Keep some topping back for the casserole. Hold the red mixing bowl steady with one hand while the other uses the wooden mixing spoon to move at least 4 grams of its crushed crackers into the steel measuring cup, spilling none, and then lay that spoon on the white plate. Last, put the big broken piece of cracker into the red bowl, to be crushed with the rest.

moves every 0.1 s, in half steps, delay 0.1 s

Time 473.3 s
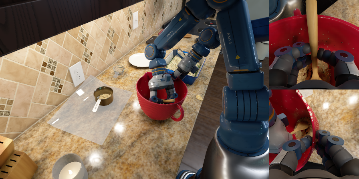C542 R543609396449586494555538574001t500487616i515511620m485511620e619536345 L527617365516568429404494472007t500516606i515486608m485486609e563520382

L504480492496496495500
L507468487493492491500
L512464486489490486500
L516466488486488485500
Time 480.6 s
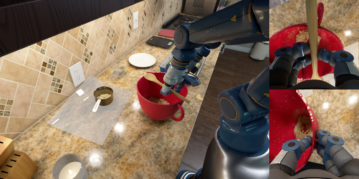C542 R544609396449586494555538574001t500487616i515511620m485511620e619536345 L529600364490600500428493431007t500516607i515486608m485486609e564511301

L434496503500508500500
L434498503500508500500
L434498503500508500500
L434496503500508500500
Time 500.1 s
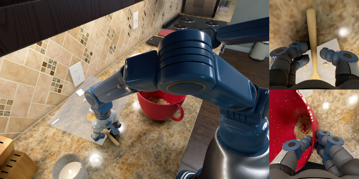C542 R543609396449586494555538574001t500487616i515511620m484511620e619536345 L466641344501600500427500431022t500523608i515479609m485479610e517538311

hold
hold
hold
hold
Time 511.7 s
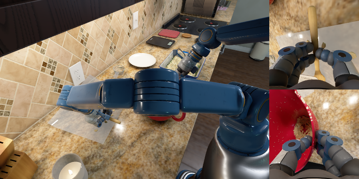C542 R543609396449586494555538574001t500487616i515510620m485511620e619536345 L462636362535586538461550423002t500514608i515489611m484491611e506556312

L486500495501478502500
L484500492500480500500
L483500488500484500500
L486498485500490500500
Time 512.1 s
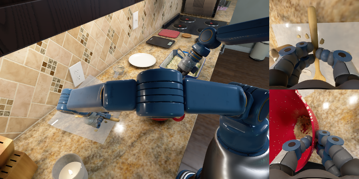C542 R543609396449586494555538574001t500487616i515511620m485511620e619536345 L458636361527586544475550417002t500514608i515490612m484491611e507555310

L496496485496496501500
L506492488492502503500
L513490490489506506500
L515492493490508503500
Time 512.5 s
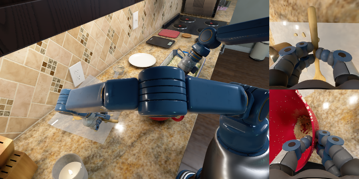C542 R543609396449586494555538574001t500487616i515511620m485511620e619536345 L458635358525588541475547415002t500514609i515490612m484491611e508553309

L509496495493506501500
hold
hold
hold
L504500489496506505500
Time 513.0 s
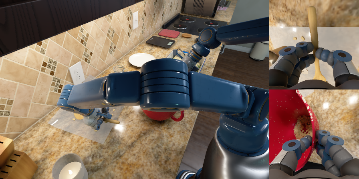C542 R543609396449586494555538574001t500487616i515511620m485511620e619536345 L459634358526590536472543414002t500514609i515490612m484491611e509550310

L508502474493514508500
L512504460489522511500e511478501
L516506455485528514500e515470503
L520506457484530515500e518468504
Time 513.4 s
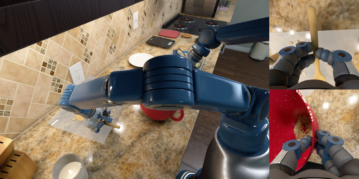C542 R543609396449586494555538574001t500487616i515511620m485511620e619536345 L461635352524593529461537415001t500514609i515490612m484491611e511548310

L522508460484530515500
L526508465483530514500
L528506471483530514500
L528506473484530515500
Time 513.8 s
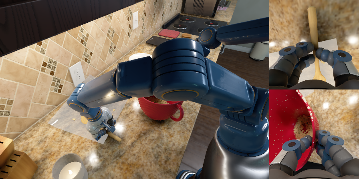C542 R543609396449586494555538574001t500487616i515511620m485511620e619536345 L466636344518598513439521423001t500514609i515490612m484491611e515541311

L526506478485528514500
L521508481490520510500
L515512486494514505500
L507508492
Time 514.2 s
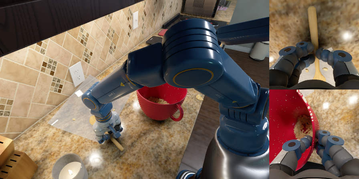C542 R543609396449586494555538574001t500487616i515511620m485511620e619536345 L471638339509600500424507436001t500514609i515490612m484491611e519534313

L502502499500502500500
hold
hold
Lt500498499m501503498
Lt500501500i500501500m500501500
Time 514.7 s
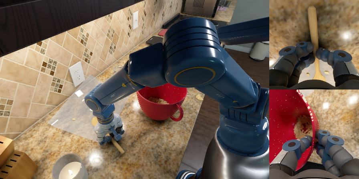C542 R543609396449586494555538574001t500487616i515511620m485511620e619536345 L472639338509600498422506438001t500514609i515490612m484491611e519534313

Li500498499m500498499
Lt500502500i500495500m500497498
Lt500503500i500495499m500496498
Lt500504500i500494499m500495499
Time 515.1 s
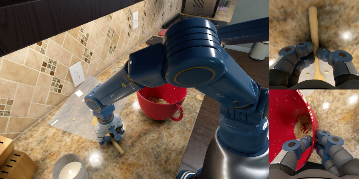C542 R543609396449586494555538574001t500487616i515511620m485511620e619536345 L472639338509600498422506438003t500515609i515489612m484490610e519534313

Lt500505500i500493499m500492500
Li500495499
hold
Lt500501499
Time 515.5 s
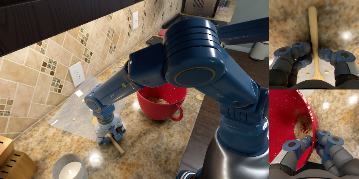C542 R543609396449586494555538574001t500487616i515511620m485511620e619536345 L472639338509600498422506438014t500520609i515483610m484484609e519534313

L500502500500498503500
L500504497501496507500
L500504497501494512500
L500506497503494513500
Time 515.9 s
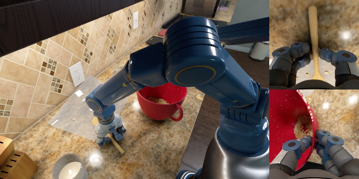C542 R543609396449586494555538574001t500487616i515511620m485511620e619536345 L472640337506600499423504437017t500521608i515481610m484481609e520533313

L499504498502496509500
hold
L500500500
hold
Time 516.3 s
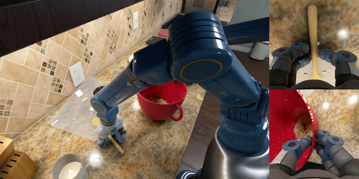C542 R543609396449586494555538574001t500487616i515511620m485511620e619536345 L472641337500600500424500435017t500521608i515481610m484481609e521532314

hold
L498500501t500495500i501506499m500504500
L497502502500502500500
Li500506500m500505500
L500500500500502500500t500495500i500507502m500505501
Lt500498500i500503501m500506503
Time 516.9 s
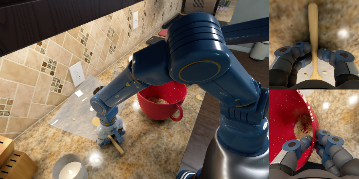C542 R543609396449586494555538574001t500487616i515511620m485511620e619536345 L471641337500600500424500435009t500517608i515486610m484484609e521532314

Lt500501500i500500499m500506502
Lt500499499i500502498m500501498
Lt500497498i500504498m500501496
Lt500495498
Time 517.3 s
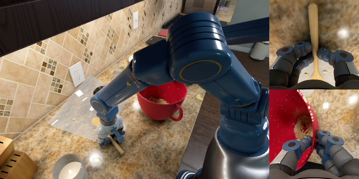C542 R543609396449586494555538574001t500487616i515511620m485511620e619536345 L471641337500600500423500436006t500517608i515488610m484489611e521532314

Lt500496498
L501498502
L501494502
L500488500
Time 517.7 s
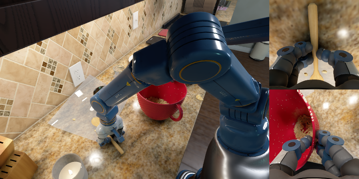C542 R543609396449586494555538574001t500487616i515511620m485511620e619536345 L471641337500600500423500436005t500515608i515488611m484488609e521532314

L500486500
L500490500i500503498m500502499
Lt500498499
Li500504498
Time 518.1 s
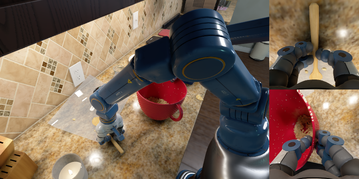C542 R543609396449586494555538574001t500487616i515511620m485511620e619536345 L471638337500600500423500436003t500514607i515489611m484489608e522531314

hold
L500500500i500503499
L497506502500502500500t500499499i500501499
L492512503500504500500t500501500i500499499m500499500
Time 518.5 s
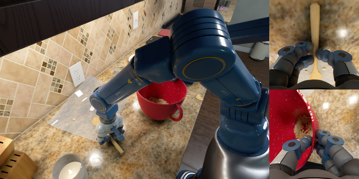C542 R543609396449586494555538574001t500487616i515511620m485511620e619536345 L471638337500600500423500436002t500514607i516490611m484489608e522531314

L494512502t500502500i500497498m500498500
L500508500t500503500i500497498m500497501
Lt500503500i500496499m500496501
L500504500t500506500i500493500m500493502
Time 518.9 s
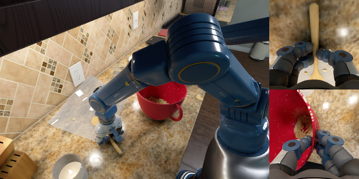C542 R543609396449586494555538574001t500487616i515511620m485511620e619536345 L470640338500600500422500437005t500515607i516488609m485489607e520532313

Lt500506501m500492502
Lm500494502
Lt500501501m500497501
Lt500495500i500505500m500504500
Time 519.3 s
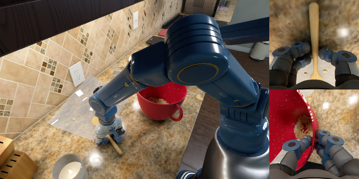C542 R543609396449586494555538574001t500487616i515511620m485511620e619536345 L470641338500600500422500437017t500521608i516482609m484482609e520533313

Lt500495500i500505500
Lt500495500m500505500
Lt500495500i500506503m500506502
Lt500495500i500506503m500506503
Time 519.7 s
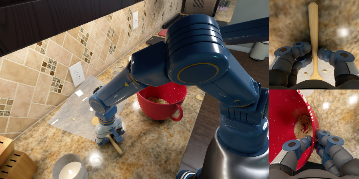C542 R543609396449586494555538574001t500487616i515511620m485511620e619536345 L470641338500600500422500437010t500517608i516486609m484485609e520533313

Lt500500499i500500499m500505501
Lt500499498i500502496m500501497
Lt500497497i500503495m500501495
Lt500497498i500502498m500500497
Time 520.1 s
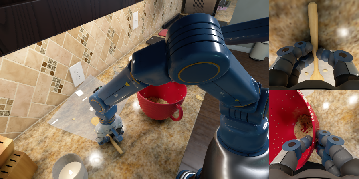C542 R543609396449586494555538574001t500487616i515511620m485511620e619536345 L470641338500600500422500437005t500516608i516488610m484489611e520532313

hold
Li500503499m500502499
Lt500497499
hold
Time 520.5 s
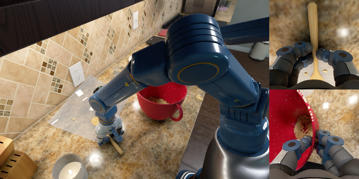C542 R543609396449586494555538574001t500487616i515511620m485511620e619536345 L470641338500600500422500437004t500515607i516488610m484488609e520533313

hold
hold
L500500500
L500496500
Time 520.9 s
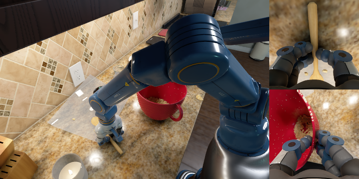C542 R543609396449586494555538574001t500487616i515511620m485511620e619536345 L470641338500600500422500437004t500514608i516488610m484488609e520533313

L500490500
L500484500i500504498m500503498
L502484499t500497498m500503498
Li500504499
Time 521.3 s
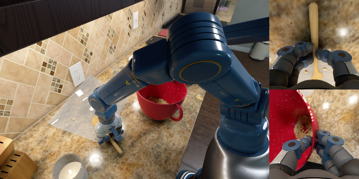C542 R543609396449586494555538574001t500487616i515511620m485511620e619536345 L470639338500600500422500437002t500514607i516489610m484489609e521532313

Lm500503499
hold
Li499504498
hold
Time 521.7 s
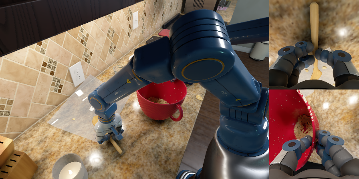C542 R543609396449586494555538574001t500487616i515511620m485511620e619536345 L470638338500600500422500437000t500512607i516490611m485491608e522531313

Lt500499499m500501500
Li500501500
Lt500501503i500498503m500499504
Lt500498503i500501502m500502503
Lt500504502i500495500m500496501
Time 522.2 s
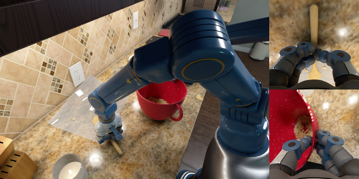C542 R543609396449586494555538574001t500487616i515511620m485511620e619536345 L470638338500600500422500437000t500511606i515493610m484492609e522531313

Ri499496498m501498499 L496498505500502500500t500510501i500488500m500489499
L494498512500504500500t500514500i500485499m500487500
L491498517500504500500m500488501
L486500518500506500500m500492500
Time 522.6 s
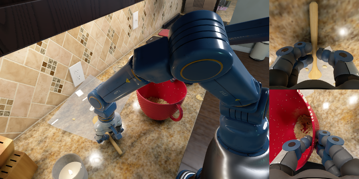C542 R543609396449586494555538574001t500487616i515511620m485511620e619536345 L470638339500600500421500438010t500518608i515485610m484485610e521531314

L491502512
L498506504
L500508500
L500510500
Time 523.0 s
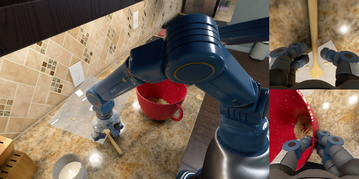C542 R543609396449586494555538574001t500487616i515511620m485511620e619536345 L468638342500600500420500440024t500524608i515478610m484478610e520533314

L500512500
L500510500
hold
hold
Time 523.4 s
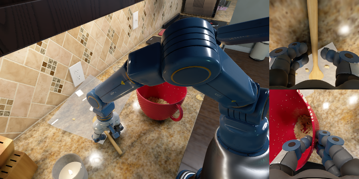C542 R543609396449586494555538574001t500487616i515511620m485511620e619536345 L468641342500600500420500440025t500525608i515478610m484477610e518534314

hold
Lt500495500i500506500m500506500
hold
Lt500495500
Lt500495500i500506499m500506499
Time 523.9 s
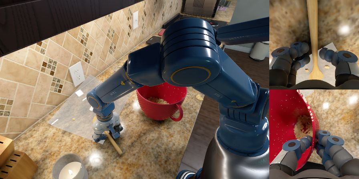C542 R543609396449586494555538574001t500487616i515511620m485511620e619536345 L468641342500600500420500440017t500521608i515481610m484481610e518534314

Lt500495500i500506500m500506500
Lt500495500i500507502m500506501
Lt500495500i500507502m500507502
Lt500495500i500505500m500507501
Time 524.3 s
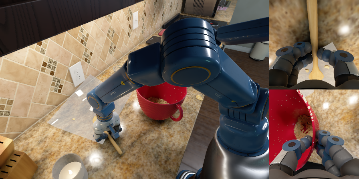C542 R543609396449586494555538574001t500487616i515511620m485511620e619536345 L468641342500600500420500440007t500516608i515487611m484487611e518534314

Lt500499499i500502498m500502498
Lt500498497i500503496m500502496
hold
Lt500497498i500504500m500503499
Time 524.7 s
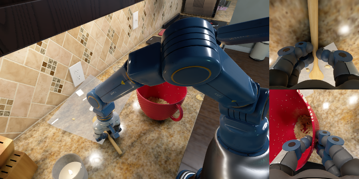C542 R543609396449586494555538574001t500487616i515511620m485511620e619536345 L468641342500600500420500440004t500515608i515489611m484489610e518534314

L502502499i500503500
hold
hold
L500498500
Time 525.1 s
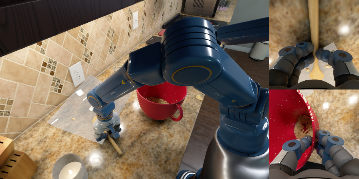C542 R543609396449586494555538574001t500487616i515511620m485511620e619536345 L468640342500600500420500440002t500514607i515490611m484490611e519534314

L500496500
L500490500
L500484500
Lt500497498i500503498m500503498
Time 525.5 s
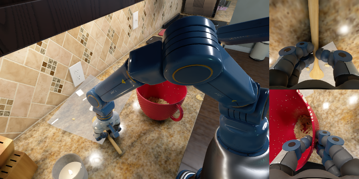C542 R543609396449586494555538574001t500487616i515511620m485511620e619536345 L468639342500600500420500440002t500514608i515490611m484490611e519534314

Ri501496498 L500496500
Lt500496498i501504498
hold
L502496499m501504498
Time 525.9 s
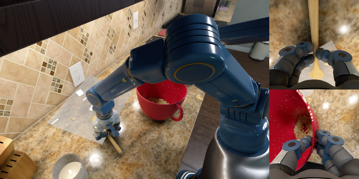C542 R543609396449586494555538574001t500487616i515511620m485511620e619536345 L468638342500600500420500440001t500514608i515491611m484490611e520533314

L503476498503498500500t500496497
L506454495
L512432493503496500500
L518420494503494500500
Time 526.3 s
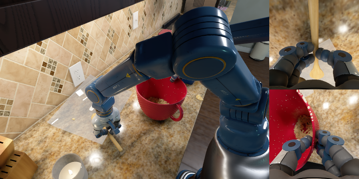C542 R543609396449586494555538574001t500487616i515511620m485511620e619536345 L469631341500600501421501439001t500514608i515491612m484491611e523530314

L527412502502494499500
L537410512500494497500e565444528
L545410518500494497500
L552414521499494498500
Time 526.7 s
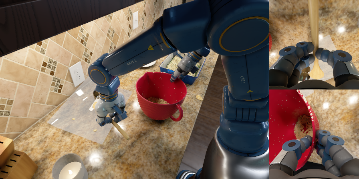C542 R543609396449586494555538574001t500487616i515511620m485511620e619536345 L475611342500600502424502435001t500514608i515491612m484491611e536518317

L558420523498494497500
L568428526496494495500
L581446529496494495500
L593466532496494495500
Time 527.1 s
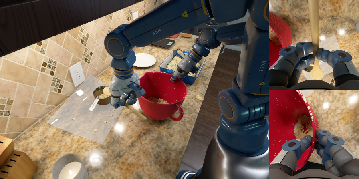C542 R543609396449586494555538574001t500487616i515511620m485511620e619536345 L489595347502600500427501432001t500514608i515491612m484491611e552509321

L599482532495494494500
L599492532495494494500
L600496534497494492500
L599498532495494491500
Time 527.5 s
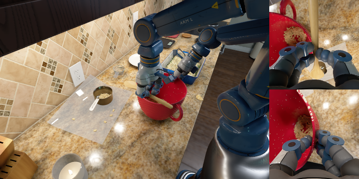C542 R543609396449586494555538574001t500487616i515511620m485511620e619536345 L511592354506600496430501429001t500514608i515491612m484491611e563507314

L587502534489492486500
L571506536481492479500
L546510533478494474500
L525512529478496472500
